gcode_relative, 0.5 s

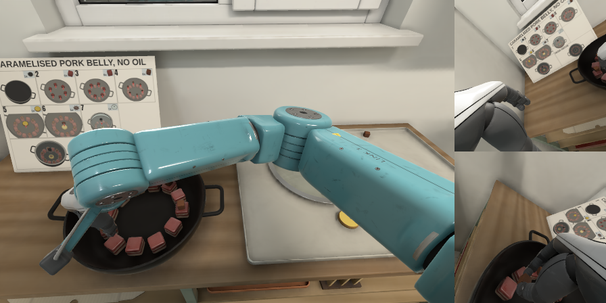R 488 85 80, 0 0 -100, 81 59 0, 4, tips 15 33 124, 16 59 125, 6 44 63. L 410 330 264, 0 0 -100, -100 0 0, 96, tips 15 12 123, 21 -106 124, 4 -106 125. Base. Head -26 42. Camera 218 -36 436, 67 -32 -66, -43 -90 0

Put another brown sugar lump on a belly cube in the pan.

T1 G91 G1 X-0.3 Y-0.1 Z-28.9 A0.0 B0.0 C0.0 S1.4
T1 M100 (thumb) -0.1 -9.2 2.2
T1 M100 (index) -1.0 8.3 2.4
T1 M100 (middle) 0.1 1.0 -0.9
